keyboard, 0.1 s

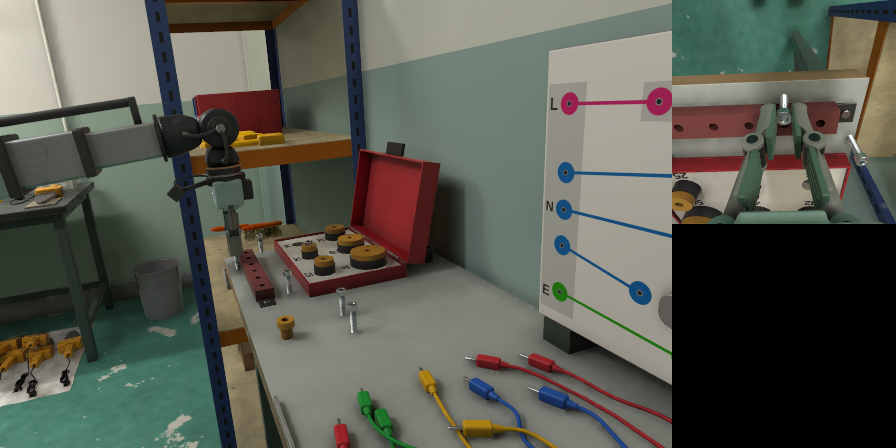R -219 260 855, 0 100 0, -33 0 95, 13. Camera 310, -2 26 97, 100 8 0

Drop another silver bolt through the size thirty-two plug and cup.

> r3 x13
